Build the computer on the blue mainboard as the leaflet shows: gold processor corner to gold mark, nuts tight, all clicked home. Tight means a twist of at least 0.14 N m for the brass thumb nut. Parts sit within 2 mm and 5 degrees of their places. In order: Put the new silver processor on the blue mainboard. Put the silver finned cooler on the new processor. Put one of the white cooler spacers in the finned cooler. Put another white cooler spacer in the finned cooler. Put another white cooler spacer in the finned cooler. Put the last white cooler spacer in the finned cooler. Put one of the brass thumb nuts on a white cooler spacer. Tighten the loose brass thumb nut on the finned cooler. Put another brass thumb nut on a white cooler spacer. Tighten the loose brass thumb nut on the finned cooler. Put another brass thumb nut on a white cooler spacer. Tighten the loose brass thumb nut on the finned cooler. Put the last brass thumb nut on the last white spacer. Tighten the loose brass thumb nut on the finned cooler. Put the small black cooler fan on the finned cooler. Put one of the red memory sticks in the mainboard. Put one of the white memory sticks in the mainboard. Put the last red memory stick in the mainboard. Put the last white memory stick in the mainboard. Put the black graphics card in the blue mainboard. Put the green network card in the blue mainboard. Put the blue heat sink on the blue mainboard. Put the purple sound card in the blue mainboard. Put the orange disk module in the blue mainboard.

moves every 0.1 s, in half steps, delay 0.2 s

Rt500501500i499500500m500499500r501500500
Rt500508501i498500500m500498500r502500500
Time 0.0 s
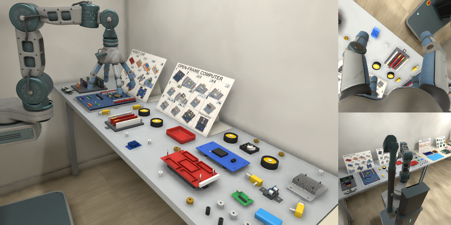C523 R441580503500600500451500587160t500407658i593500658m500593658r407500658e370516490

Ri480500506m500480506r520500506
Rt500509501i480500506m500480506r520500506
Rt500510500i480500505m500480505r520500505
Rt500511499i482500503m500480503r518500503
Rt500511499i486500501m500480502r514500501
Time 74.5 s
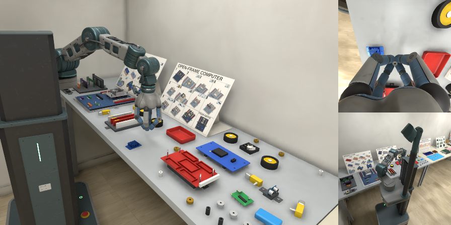C523 R478622497501600500600499495008t500488658i513500658m500515658r486500657e419537530

R446496597500464502500
R444494600498464502500m500487494r510500495
R446496599498464502500t500509495i487500493m500486493r511500494
R446496599500464502500t500510495i485500492m500484492r512500494
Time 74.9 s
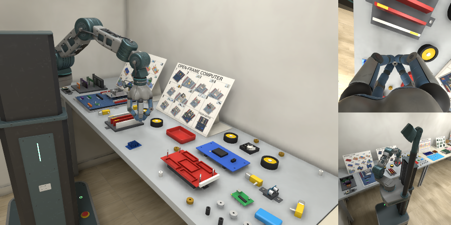C523 R466620520500600499597500524008t500488658i513500658m500515658r486500657e405527547

R446496597502466502500t500509495i487500493m500486493r511500494
R444496600500466502500t500508496i488500494m500487493r510500495
R444496600500464502500
R446496599500464500500m500486493
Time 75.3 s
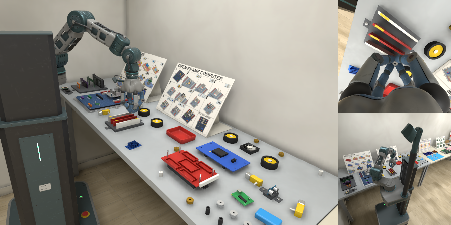C523 R454620541500600499587500549008t500488658i513500658m500515658r486500657e393520559

R446496597500464500500m501487494
R446496599500464502500
R446496599500464502500e445492539
R446496599500466502500
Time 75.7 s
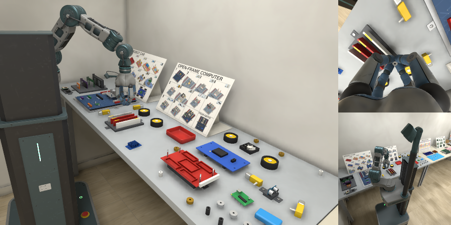C523 R442619563501600499571500570008t500488658i513500658m500515658r486500657e381516569

R444494600500466502500
R446496599502464502500
R446498599502464500500
R446496599500464500500
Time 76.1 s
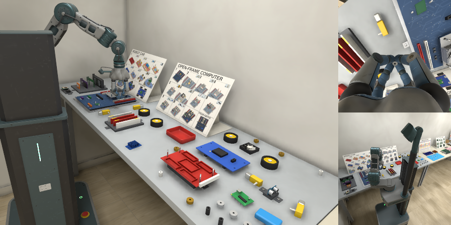C523 R432618582500600499553501585008t500488658i513500658m500515658r486500657e373514575

R448496595500466500500
R451498590500468502500
R457500577500472502500
R467506560500478500500
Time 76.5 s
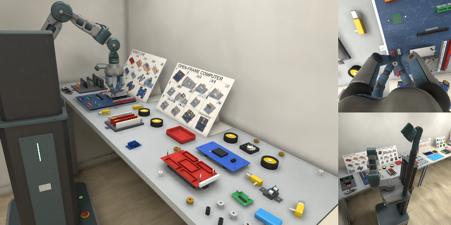C523 R421617603500600499529500596008t500488658i513500658m500515658r486500657e364513583

R480510540502486500500
R489510520502492500500
R495506509
hold
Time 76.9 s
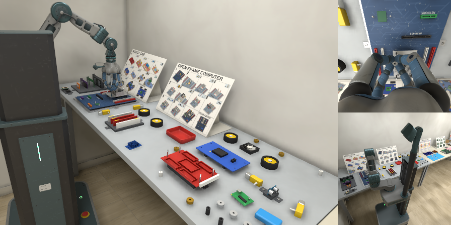C523 R415619614500600500515500599008t500488658i513500658m500515658r486500657e361514588

R500500502i488501494m501486493r509501495
R500500500
hold
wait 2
R497504496
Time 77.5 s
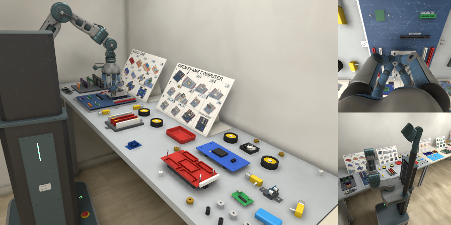C523 R414619615500600500514500599008t500488658i513500658m500515658r486500657e360514588

R495506495i488501494m501486493r509501495
R495506495i488501494m501486493r509501496
R497506496i488501494m501486493r509501496
Ri488501494m501486493r509501496
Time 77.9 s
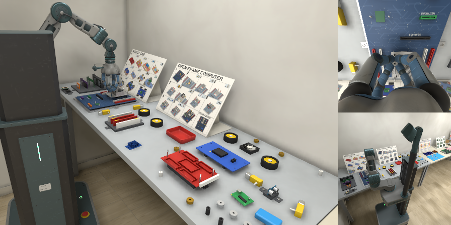C523 R414620614500600500514500599008t500488658i513500658m500515658r486500657e360514588

R500504500i488501494m501486493r510501495
Ri488501494m501486493r510501495
Ri488501494m501486493r509501495
Ri488501494m501486493r509501495
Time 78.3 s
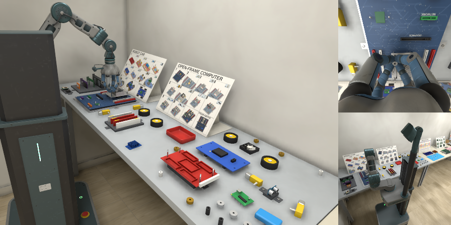C523 R414621614500600500514500599008t500488658i513500658m500515658r486500657e361514588

Ri488501494m501486493r509501495
Ri488501494m501486493r509501496
Ri488501494m501486493r509501496
Ri488501494m501486493r509501496
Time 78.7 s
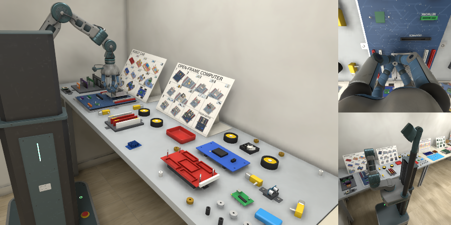C523 R414621614500600500514500599008t500488658i513500658m500515658r486500657e361514588

Ri488501494m501486492r509501495
Ri488502494m501486492r509502495
R500502500i488502494m501486493r509502495
R500504500i488502494m501486493r509502495
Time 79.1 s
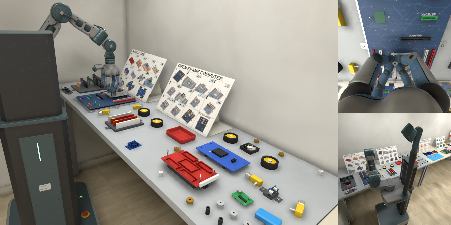C523 R414621614500600500514500599008t500488658i513500658m500515658r486500657e361514588

R500504500i488502494m501486493r509502495
R500504500i488502494m501486493r509502496
Ri488502494m501486493r509502496
R500502500i488502494m501486493r509502496
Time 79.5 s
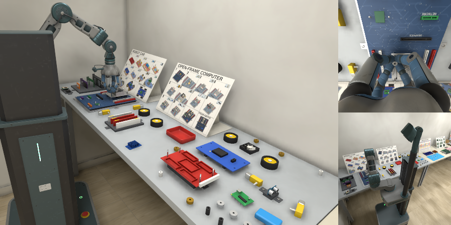C523 R414622614500600500514500599008t500488658i513500658m500515658r486500657e361515588

R500504500t500507496i488502494m501486493r509502495
R500508500i488502494m501486493r509502495
R500512500i488502494m501486493r509502495
R500516500i488502494m501486493r509502496
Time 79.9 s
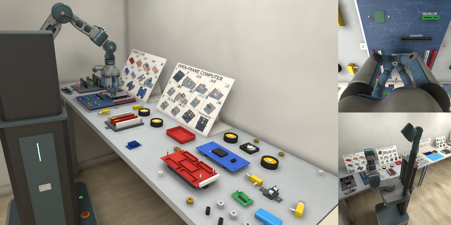C523 R414623614500600500514500599008t500488658i513500658m500515658r486500657e361515588

R500518500i488502494m501486493r509502496
R500518500i488502494m501486493r509502496
R500514500i488502494m501486493r509502496
R500508500i488502494m501486493r509502495
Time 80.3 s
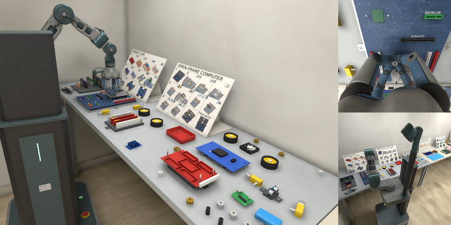C523 R414627614500600500514500599008t500488658i513500658m500515658r486500657e363516589

R500504500i488502494m501486493r509502495
R500502500t500508497i488502494m501486493r509502495
R500502500i488502494m501487494r509501496
Ri488501494m501487494r509501496
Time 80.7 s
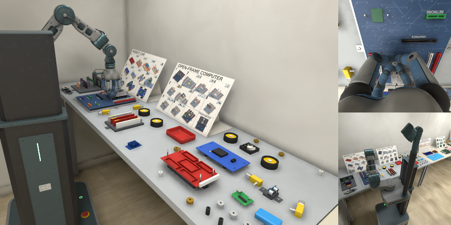C523 R414628614500600500514500599008t500488658i513500658m500515658r486500657e364517589

Ri488501494m501487493r509501495
R500500500498500502500t500509495i487502493m501485492r511502494
Rt500510494i485502492m501484491r513502493
R500502500500500500500t500508495i487502493m501486492r510502495
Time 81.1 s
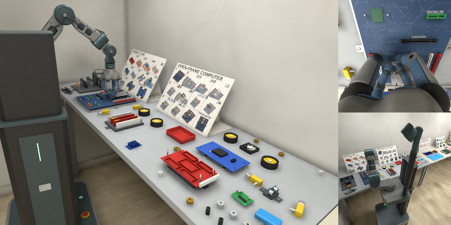C523 R414628614500600500514500599008t500488658i513500658m500515658r486500657e363517589

Rt500508496i488501493m501487493r509501495
Ri488501494m501487494r509501496
Rt500506498i491501496m501490496r507501497
R500500500t500502499i497500499m500497499r502500499
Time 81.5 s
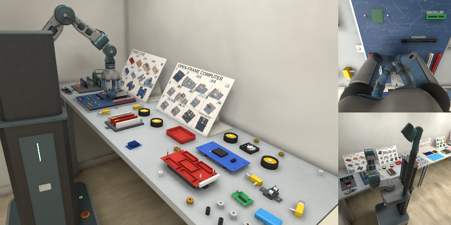C523 R414628614500600500514500599008t500488658i513500658m500515658r486500657e364517589

Rt500499500i501500500m500501500r499500500
Rt500497500i503500500m500503500r497500500
R500500500t500495499i505500499m500505499r495500499
R500490500t500493499i506500499m500506499r494500500
R500476500t500495499i504500499r496500500
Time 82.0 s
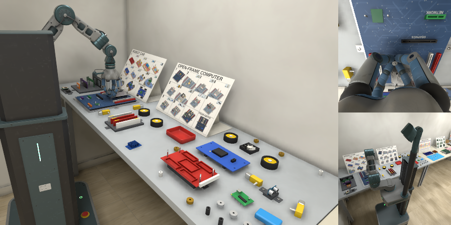C523 R413628614500600500514500599012t500486658i515500658m500516658r484500657e364517589

R502456500t500498500i502500500m500502500r500500501
R502438498m500499500
R506438489m500498500
R513450478500498502500
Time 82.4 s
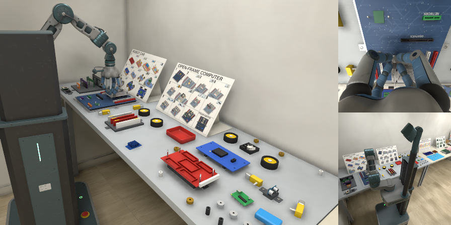C523 R414623614500600500514500599022t500480657i520500657m500521657r479500657e362515588

R528472455498496502500
R540492433498496500500
R552502415500496500500i499500500
R558506404500494500500
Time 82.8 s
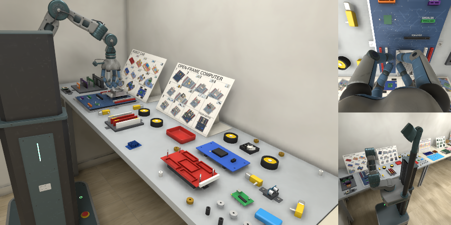C523 R417612609500600500512500599020t500481657i520500657m500520657r481500658e359511585

R563508397500494500500e544510469
R563508395500494500500e545516465
R561506396500494500500
R561506398498494500500
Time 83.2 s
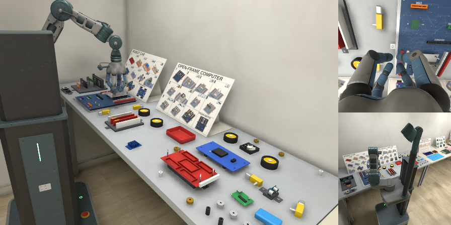C523 R430614586499600500508500600020t500481657i519500657m500520657r481500658e370513576

R563506397498494498500
R563506397500494498500
R561506398500494500500
R561508398500494500500
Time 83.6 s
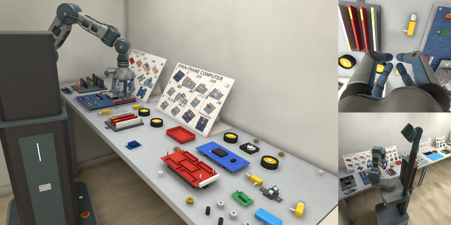C523 R442615566499600500504501600020t500481657i519500657m500520657r481500658e379515570

R563508397500494498500
R561506398500494498500
R561506398500494498500
R562508400
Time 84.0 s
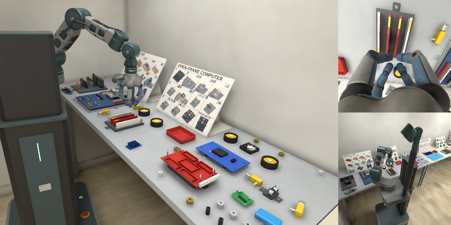C523 R457616541499600500498500600020t500481657i519500657m500520657r481500658e396521557

R558506404500496498500
R553506411500494498500
R542504429
R531504449498498498500
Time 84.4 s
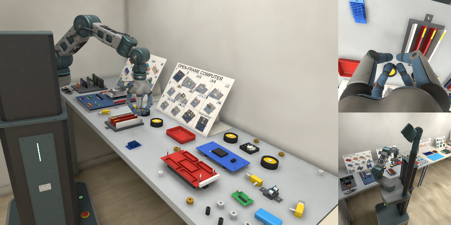C523 R468618522499600500495500600020t500481657i519500657m500520657r481500658e406527548

R519502469498498498500
R511500482
hold
hold
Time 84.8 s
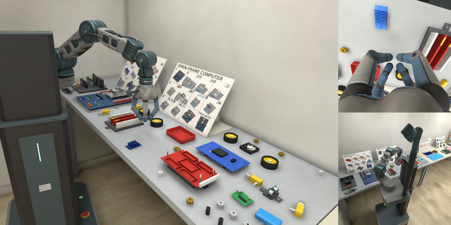C523 R476619510499600500492500600020t500481657i519500657m500519657r481500658e414531540

R500500502500500500500
hold
B499500500
B492500496
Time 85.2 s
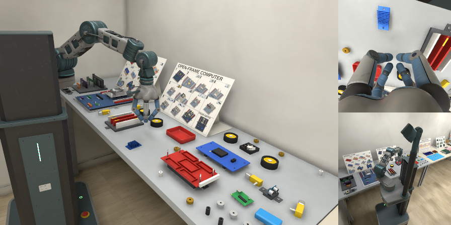C523 R476618509500600499492501600020t500481657i519500657m500519657r481500658e414531540

B480500490
B466500484
B455501480
B447501475
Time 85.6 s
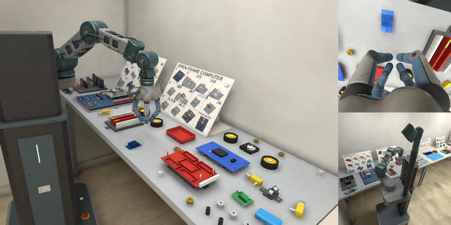C523 R478618500500600499495501600020t500481657i519500657m500519657r481500658e419531530

R500500498 B443501473
R500500498 B442501472
B447501472
B455501476
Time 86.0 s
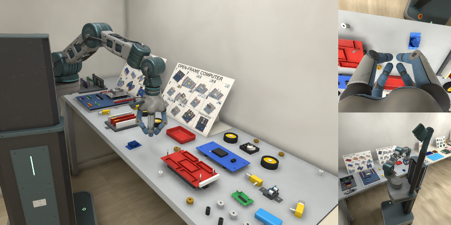C523 R485618472500600499502501600020t500481657i519500657m500519657r481500658e427531509

B466500483
B479500490
hold
hold
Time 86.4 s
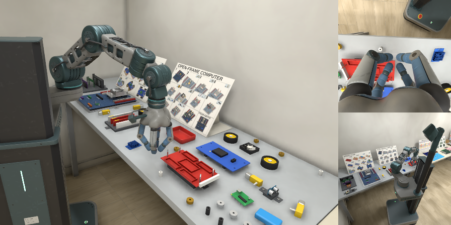C523 R490619442499600500510500600020t500481657i519500657m500519657r481500658e435531482

hold
R500500500
hold
hold
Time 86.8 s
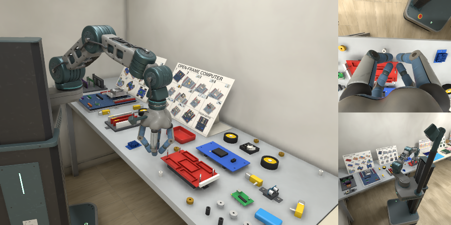C523 R491618441499600500510500600020t500481657i519500657m500519657r481500658e435531482

hold
R503504495502500498500
R506510489505502493500
R511518476508504489500
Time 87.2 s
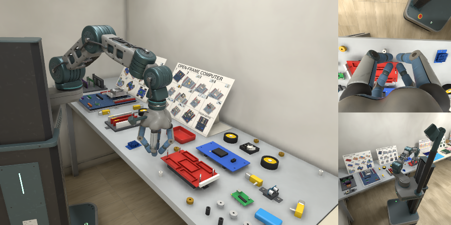C523 R491618441500600500510500599020t500481657i519500657m500519657r481500658e435531482

R515524467512504486500
R518524469512504484500
R514522476512504486500
R508514485509502491500
